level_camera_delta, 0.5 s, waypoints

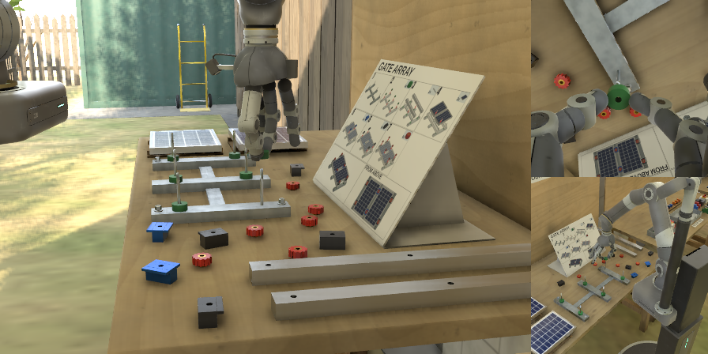R -8 216 1083, 0 100 0, 36 0 93, 23, tips 0 -25 175, 30 98 175, 0 21 177, -30 96 176. Base. Camera 348, 0 25 97, 100 1 0

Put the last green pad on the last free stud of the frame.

R501534500500500500485t500504499i500500500m500494498r500500500 B500500500
